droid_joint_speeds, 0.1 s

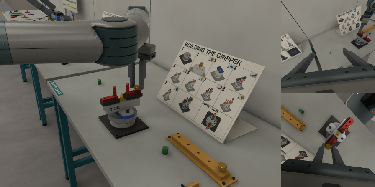R joints 89 30 -89 87 -91 90 -155, 669 -151 953, 0 1 -100, -54 84 1, 29. L joints 53 71 -7 144 -94 93 40, 481 332 1194, 71 -24 -66, -36 -93 -4, 128. Torso joints 701. Base. Camera 229 -941 1353, 45 78 -43, 87 -50 0

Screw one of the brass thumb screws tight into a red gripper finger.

[0.00, 0.01, 0.00, -0.02, 0.01, -0.02, -0.07, 0.77, 0.01, 0.00, -0.01, 0.00, 0.00, 0.00, 0.00, 0.00, 0.000, 0.000, 0.000, 0.00]
